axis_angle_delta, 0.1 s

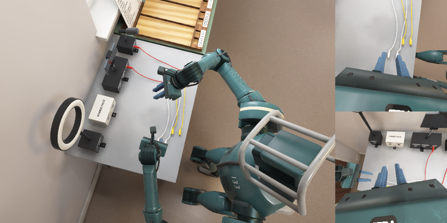R 475 -218 1110, 58 21 -78, 33 -94 0, 22. L 431 -66 930, -3 -51 -86, -100 7 -1, 28. Base. Camera 381 155 1985, 3 -33 -94, -97 -24 5

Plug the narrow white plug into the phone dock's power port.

right position: 0.0 0.0 0.0
left position: 0.0 0.0 0.0
base: 0.0 0.7 0.0
